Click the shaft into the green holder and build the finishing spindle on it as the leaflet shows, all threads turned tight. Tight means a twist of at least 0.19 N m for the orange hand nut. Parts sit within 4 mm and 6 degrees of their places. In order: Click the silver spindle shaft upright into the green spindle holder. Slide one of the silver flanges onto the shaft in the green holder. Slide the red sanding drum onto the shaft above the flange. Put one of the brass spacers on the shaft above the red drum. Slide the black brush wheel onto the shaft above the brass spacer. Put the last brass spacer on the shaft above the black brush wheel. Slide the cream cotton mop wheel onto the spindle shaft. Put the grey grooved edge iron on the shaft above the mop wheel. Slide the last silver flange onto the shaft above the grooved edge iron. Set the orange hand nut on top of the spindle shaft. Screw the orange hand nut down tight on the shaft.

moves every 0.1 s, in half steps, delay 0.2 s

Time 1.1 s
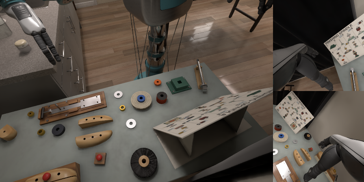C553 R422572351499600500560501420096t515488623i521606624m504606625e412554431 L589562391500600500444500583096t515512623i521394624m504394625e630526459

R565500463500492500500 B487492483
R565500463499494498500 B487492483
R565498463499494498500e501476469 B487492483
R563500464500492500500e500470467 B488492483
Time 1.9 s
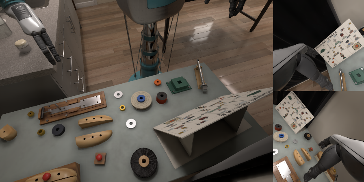C553 R421572351499600501560501420096t515488623i521606624m504606625e396546435 L567562390500600500453500588096t515512623i521394624m504394625e614526454

R533500480500496500500 B494496491
R526502485 B495497493
R518500491499498498500 B496497496
R508500497
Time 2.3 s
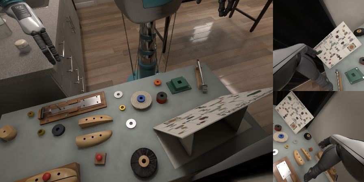C553 R421572351500600501560501420096t515488623i521606624m504606625e390541436 L559562391500600500456500590096t515512623i521394624m504394625e609526453

hold
hold
R502500499
hold
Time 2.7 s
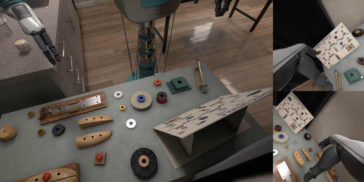C553 R421572351500600500560500420096t515488623i521606624m504606625e389540436 L557562391500600500456500590096t515512623i521394624m504394625e608526453

hold
hold
hold
R500502500 L500502500
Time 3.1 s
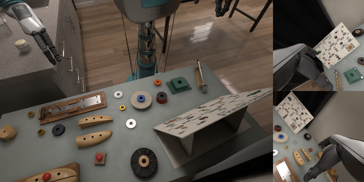C553 R422572351500600500560500420096t515488623i521606624m504606625e389540436 L558562391500600500456500590096t515512623i521394624m504394625e608526453

R500508500e503516498 L500508500e499520498
R500518500e506536495 L500518500e496542495
R502528499e508550494 L499530498e495556494
R502538499e508558494 L500538497e497562492
R500548500e511566494 L502546499e497570492
